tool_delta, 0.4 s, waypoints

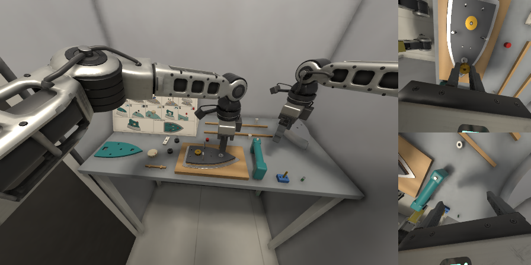R 308 299 386, -1 100 0, 72 0 70, 99. L 85 328 346, 0 100 -1, 17 1 99, 22. Base. Camera 411, 0 61 79, 100 0 0

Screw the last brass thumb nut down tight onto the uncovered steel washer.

R500500500 L501499519500500500497
